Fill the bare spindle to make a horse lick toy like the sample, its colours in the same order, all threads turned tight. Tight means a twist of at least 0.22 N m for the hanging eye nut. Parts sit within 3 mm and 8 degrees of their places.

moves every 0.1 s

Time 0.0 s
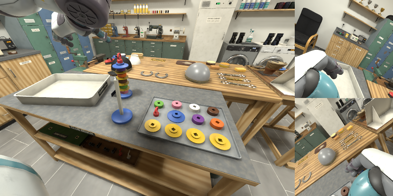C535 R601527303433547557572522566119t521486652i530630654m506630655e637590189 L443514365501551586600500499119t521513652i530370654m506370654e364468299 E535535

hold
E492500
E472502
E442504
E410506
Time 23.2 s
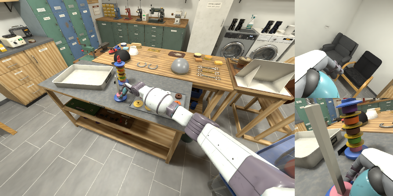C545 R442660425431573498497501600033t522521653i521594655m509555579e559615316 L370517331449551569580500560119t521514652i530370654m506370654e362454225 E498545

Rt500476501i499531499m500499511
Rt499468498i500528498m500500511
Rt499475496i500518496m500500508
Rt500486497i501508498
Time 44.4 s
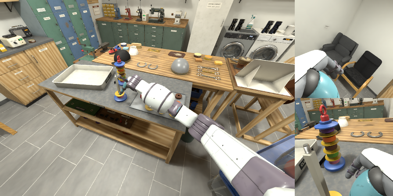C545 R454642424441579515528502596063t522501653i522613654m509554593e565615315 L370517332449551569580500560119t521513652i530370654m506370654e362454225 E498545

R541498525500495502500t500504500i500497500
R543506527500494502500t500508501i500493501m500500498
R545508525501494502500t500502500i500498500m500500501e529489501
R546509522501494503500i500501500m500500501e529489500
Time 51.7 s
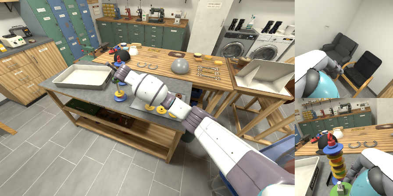C545 R441620424439574528542500591034t522520653i522593655m509556579e555610320 L370517332449551569580500560119t521513652i530370654m506370654e362454225 E498545

R500543500e500515489
R500544500e500513490
R500542500e498514489
R500537499e497513490
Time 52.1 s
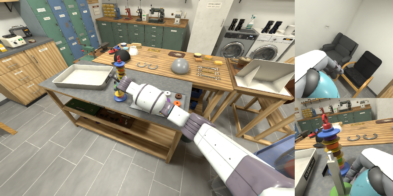C545 R441641424439574528542500591034t522520653i522593655m509556579e555616316 L370517332449551569580500560119t521514652i530370654m506370654e362454225 E498545

R500527500e498509493
R500517500
R500511499
R500504500
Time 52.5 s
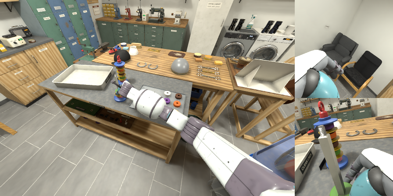C545 R442650424439574528542500591034t522520653i522593655m509556579e554619313 L370517332449551569580500560119t521514652i530370654m506370654e362454225 E498545

hold
hold
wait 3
Rt501510500i500493500
Rt500496502i499508502m500499504
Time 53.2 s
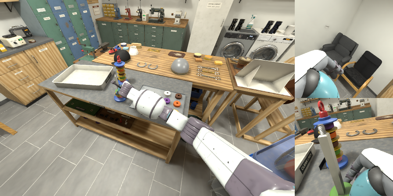C545 R442650424439574528542500591034t523520654i521594655m509556579e554619313 L370517332449551569580500560119t521513652i530370654m506370654e362454225 E498545

R500501500t499479501i499527500m500498509
Rt499470499i499533498m500500509
Rt500477498i501523497m500500508
Rt500486498i501511498m500500507
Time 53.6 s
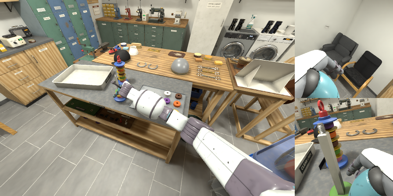C545 R442651424439574528542500591077t522493654i521626654m509555589e554619313 L370517332449551569580500560119t521514652i530370654m506370654e362454225 E498545

Rt500492498i501505499
hold
hold
R506492497t500507501i500496501
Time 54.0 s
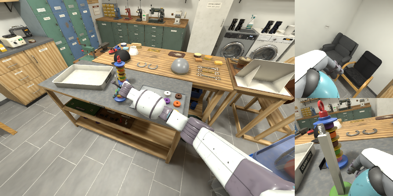C545 R442650424439574528542500591085t522486652i522629653m509554593e554619313 L370517332449551569580500560119t521514652i530370654m506370654e362454225 E498545

R514484494t500511502i500493502
R523475491t500512501i500490501
R528472488t500510500i500490500e533495500
R534476484t500510500i500489500e538496497
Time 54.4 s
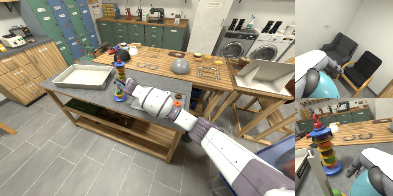C545 R452639420439574529542500591064t522501653i522616655m509554593e564619313 L370517332449551569580500560119t521513652i530370654m506370654e362454225 E498545

R538486482499501500500t500510500i500490500e539501491
R541500479498505499500t500510499i500490500e535508484
R543509477498510498500t500510494i500489494e530512481
R543514476498512498500t501510487i501489488e527514479
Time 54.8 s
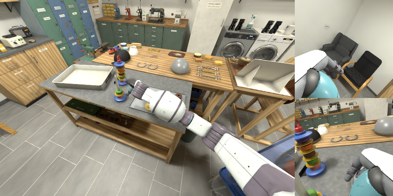C545 R470640410443576533551501586043t522514650i522601651m509554593e579621306 L370517332449551569580500560119t521513652i530370654m506370654e362454225 E498545

R543516476498513497500t502510484i502490484e524513478
R543515477498513497500t501505489i502492486e523512478
R543515477498513497500t501505491i502497492e522510478
R544518476498513497500t501505495i500501501e522510477
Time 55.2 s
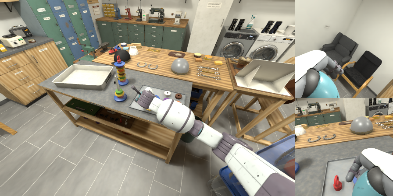C545 R486646401452578540564501577030t524522636i524592636m509554593e589627297 L370517332449551569580500560119t521513652i530370654m506370654e362454225 E498545

R543515477498513497500t501507496i500500503m500500498e521509478
R541516478498512497500t500499499i500499499m500500499e519508479
R537515479498511497500t499497502i500500499e517506481
R529511484498509498500t500501500i501496496m500500499e512504485
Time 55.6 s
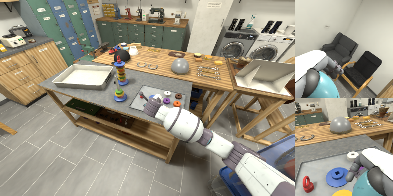C545 R505652391463581546577500563028t524524634i524592637m509554592e598630287 L370517332449551569580500560119t521513652i530370654m506370654e362454225 E498545

R520508490499507499500t500507499i501494497m500500496e508503490
R510505495t501509497i501492496
Rt500499500i500502501m500500502
Rt500495501
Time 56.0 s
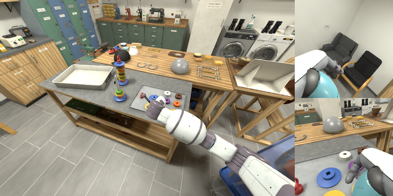C545 R509654389465581547580500560021t524530632i525588634m509554591e600631284 L370517332449551569580500560119t521513652i530370654m506370654e362454225 E498545

Ri499505502
hold
hold
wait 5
R496506505
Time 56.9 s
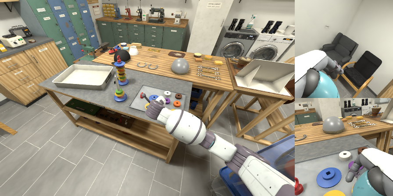C545 R509654389465581547580500560026t524526633i525591635m509554593e600631284 L370517332449551569580500560119t521513652i530370654m506370654e362454225 E498545

R492513510
R489518514
R489519515
R491517512e489501505
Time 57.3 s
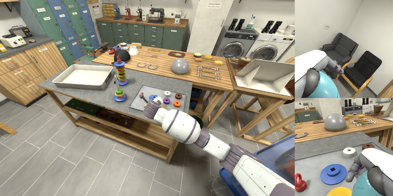C545 R505661395465581547580500560026t524526633i525591635m509554593e594633286 L370517332449551569580500560119t521514652i530370654m506370654e362454225 E498545

R494514508
R497512505
R498514502
R499513501
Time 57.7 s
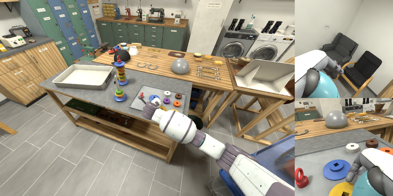C545 R504667397466581547580500560026t524526633i525591635m509554593e592634287 L370517332449551569580500560119t521514652i530370654m506370654e362454225 E498545

R499511501500500500500
R499507501
hold
hold
